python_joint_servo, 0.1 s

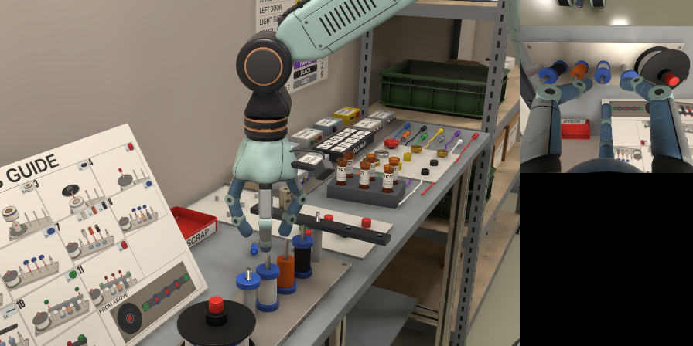R joints -24 4 110 -5 57 -35, 365 157 142, 0 0 -100, 48 88 0, 46, tips 0 -31 146, 27 15 146, -27 15 146. Torso joints 212. Base. Camera -57 858 543, 49 -80 -35, -85 -52 0
arm.servo_j([-0.410, 0.066, 1.923, -0.082, 0.991, -0.617])
arm.gripper.move(0.046)
arm.move_thumb(0.000, -0.031, 0.146)
arm.move_index(0.027, 0.015, 0.146)
arm.move_middle(-0.027, 0.015, 0.146)
torso.move(0.212)
base.move(0.000, 0.000, 0.000)

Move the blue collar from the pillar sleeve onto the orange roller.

arm.servo_j([-0.490, 0.118, 1.886, -0.090, 0.983, -0.533])
